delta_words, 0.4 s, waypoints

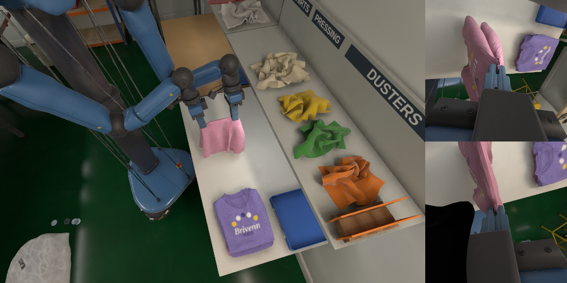R -64 701 504, 23 95 -19, 22 -24 -95, 5. L 73 704 542, 12 93 -35, 23 -37 -90, 4. Base. Camera 1002, -3 86 51, 100 3 0

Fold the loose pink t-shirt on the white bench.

R right 0 tipaway 0 close 5 L right 0 open 1 B564445500
